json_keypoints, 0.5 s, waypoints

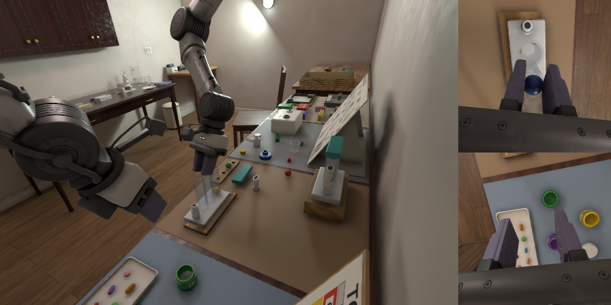R 8 -313 224, -1 42 -91, 100 2 0, 46. L -48 -78 142, -9 -44 -89, -98 19 1, 23. Base. Camera 295 -486 470, -47 75 -47, 87 49 -8
{"right": {"points": [9.3, -363.9, 332.9, -24.7, -314.0, 224.1, 40.8, -312.6, 224.1]}, "left": {"points": [-37.3, -25.7, 249.4, -68.9, -74.2, 142.1, -27.1, -82.3, 141.9]}, "base": [0.0, 0.0, 0.000]}

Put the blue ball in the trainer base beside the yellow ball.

{"right": {"points": [9.2, -363.9, 332.9, -24.8, -314.0, 224.1, 40.7, -312.6, 224.1]}, "left": {"points": [-37.1, -25.9, 249.0, -79.3, -72.0, 141.7, -16.6, -84.3, 141.3]}, "base": [0.0, -0.1, 0.000]}
